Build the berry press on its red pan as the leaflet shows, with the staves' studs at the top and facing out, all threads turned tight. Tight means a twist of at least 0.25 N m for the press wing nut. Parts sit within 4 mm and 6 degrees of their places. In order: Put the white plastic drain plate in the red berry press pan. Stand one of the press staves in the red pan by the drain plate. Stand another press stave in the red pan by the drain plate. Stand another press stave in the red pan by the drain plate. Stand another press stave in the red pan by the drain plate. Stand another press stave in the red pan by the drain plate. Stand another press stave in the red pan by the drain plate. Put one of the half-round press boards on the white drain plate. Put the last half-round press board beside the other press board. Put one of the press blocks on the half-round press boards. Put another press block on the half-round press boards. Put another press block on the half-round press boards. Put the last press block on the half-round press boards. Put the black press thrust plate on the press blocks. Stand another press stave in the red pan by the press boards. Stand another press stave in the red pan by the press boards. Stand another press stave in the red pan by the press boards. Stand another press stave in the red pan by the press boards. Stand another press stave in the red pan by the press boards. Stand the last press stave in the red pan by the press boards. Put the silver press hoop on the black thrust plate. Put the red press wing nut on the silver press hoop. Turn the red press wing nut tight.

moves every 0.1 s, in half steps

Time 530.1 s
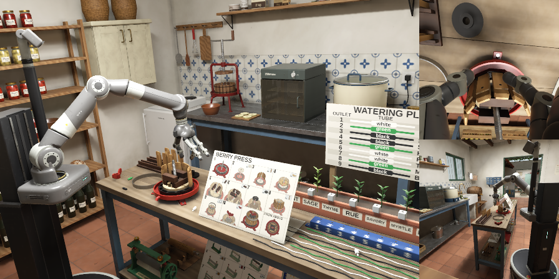C517 R461659695504600500579497438045t500464676i530621660m500532678r470624657e367558670

R516568601500490504500t500500501i500505496m500503500r500500499
R506566595501488503500m500503501
R498552574501490503500t500498500i500503497r500504497
R496536549502494501500t500499500r500503497
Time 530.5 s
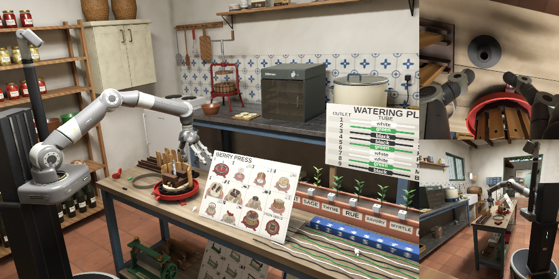C517 R463672715500600499583500445046t500464676i530625657m500534678r470621660e375575679

R498518525r500504496
hold
Rr500501499
R499498497500500500500
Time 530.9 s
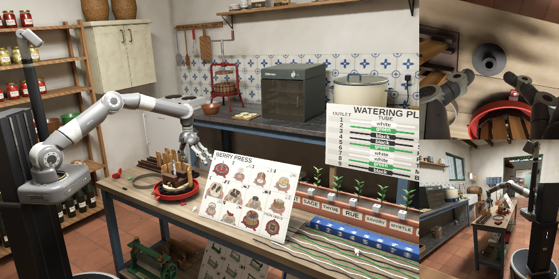C517 R462675718500600500584500446047t500464676i530624657m500534678r470625657e376577680

hold
R500500500
R500504500
R500520500
R500540500502498501500
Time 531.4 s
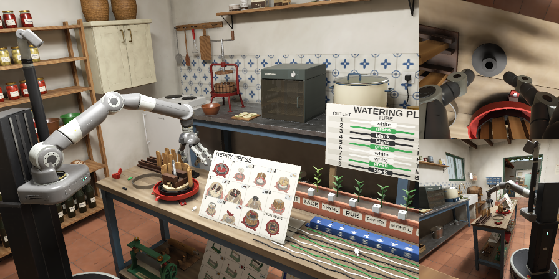C517 R462675718500600500584500446047t500464676i530625657m500534678r470624657e376578680

R503550499
R501550498
R500544500
R500534500
